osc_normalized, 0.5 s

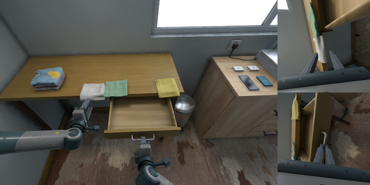R 420 -41 766, 80 -1 -60, -60 0 -80, 10. L 618 264 842, 94 0 -34, -34 0 -94, 51. Base. Head -3 49. Camera 132 -2 1489, 66 -3 -75, -5 -100 0

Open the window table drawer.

[-0.012, 0.003, 0.000, 0.000, 0.000, 0.000, 1.00, 0.000, 0.000, 0.000, 0.000, 0.000, 0.000, 0.21, 0.000, 0.000, 0.000, 0.000, 0.000]
